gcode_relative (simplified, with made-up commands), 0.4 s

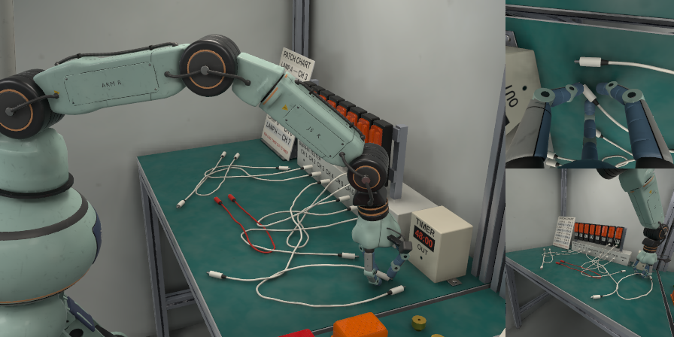R 603 -316 19, 19 0 -98, -90 41 -18, 23, tips 0 -19 146, 17 10 147, -17 10 147. Base. Camera 23 -1136 681, 32 86 -40, 94 -35 -2

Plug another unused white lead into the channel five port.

G91 G1 X0.7 Y-0.9 Z-1.0 A0.0 B0.0 C0.0 S20.2
M100 (index) -5.2 -3.0 -0.1
M100 (middle) 4.5 -1.9 -0.6
